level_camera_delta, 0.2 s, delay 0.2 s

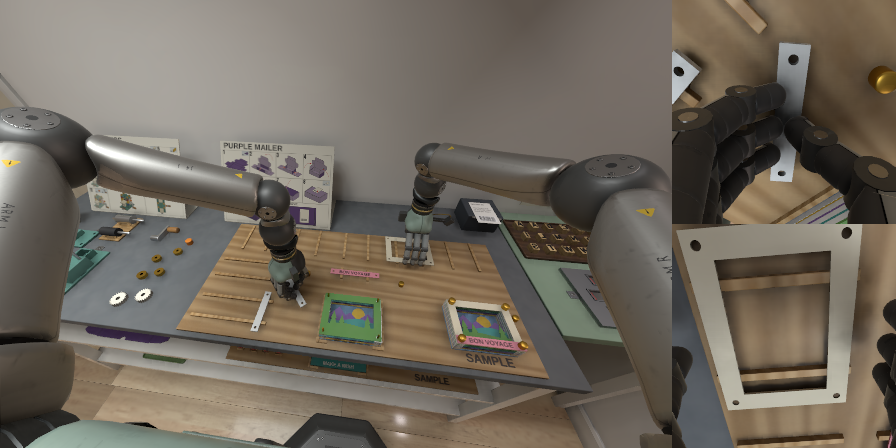R 245 554 490, 1 100 -2, -12 -2 -99, 122, tips 0 -71 145, 23 69 147, 0 69 147, -23 69 147. L -122 564 338, 0 100 -1, 83 0 55, 0, tips 0 10 145, 23 -8 147, 0 -8 147, -23 -8 147. Base. Camera 604, 0 69 73, 100 0 0

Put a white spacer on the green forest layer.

R500500500500500500499t500501500i500500500m500500500r500500500 L532470475500538500499t500491496i500505498m500505498r500505498 B500500500
